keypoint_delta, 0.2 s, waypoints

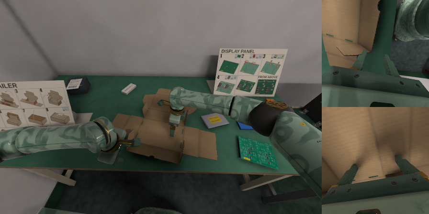R 73 535 366, 0 100 0, 26 0 97, 108. L -155 479 196, 5 98 17, -24 18 -95, 49. Base. Camera 1350, 0 73 69, 100 0 0

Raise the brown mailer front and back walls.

R499509499499500494501501503 L503492517508503528508483532 B500500500
